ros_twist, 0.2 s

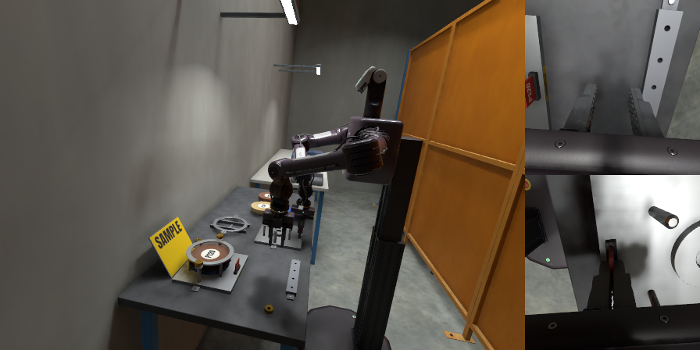R 303 62 47, 0 0 -100, 100 0 0, 2. L 379 372 132, 0 0 -100, -100 0 0, 34. Base. Camera 276 1265 624, 19 -95 -25, -98 -21 7

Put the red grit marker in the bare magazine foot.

right_twist: {linear: {x: -0.002, y: 0.003, z: 0.022}, angular: {x: 0.00, y: 0.00, z: 0.00}}
right_gripper: {position: 0.016}
left_twist: {linear: {x: -0.003, y: -0.032, z: 0.000}, angular: {x: 0.00, y: 0.00, z: 0.02}}
left_gripper: {position: 0.000}
cmd_vel: {linear: {x: 0.000, y: 0.000}, angular: {z: 0.00}}
